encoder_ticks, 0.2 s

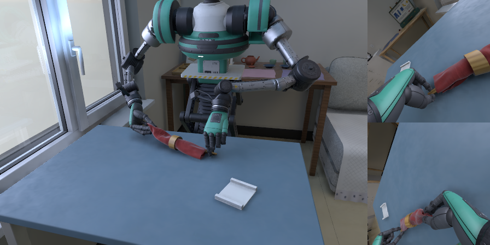R joints -13 46 -11 119 59 -40 102, 420 -150 56, 28 93 -22, 52 -34 -78, 0, tips 16 36 126, 24 50 125, 7 50 127, -10 43 56, -22 42 51. L joints 40 40 -64 111 14 -72 63, 469 95 18, 0 1 -100, -100 5 0, 1, tips 16 -35 125, 16 -57 127, 6 -45 65, -10 -43 58, -22 -41 52. Torso joints 264. Base. Camera 1291 264 478, -88 -29 -39, -30 95 -3
1903,2575,1927,3400,2723,1596,3204,0,16,36,126,24,50,125,7,50,127,-10,43,56,-22,42,51,2501,2501,1322,3308,2212,1226,2764,1,16,-35,125,16,-57,127,6,-45,65,-10,-43,58,-22,-41,52,264,0,0,2048

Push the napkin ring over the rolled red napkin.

1903,2576,1928,3400,2723,1596,3204,0,16,51,120,22,43,123,6,41,122,-10,44,56,-21,42,51,2502,2495,1320,3307,2210,1223,2765,0,17,-46,122,18,-46,123,6,-44,65,-10,-42,57,-21,-41,52,264,0,0,2048
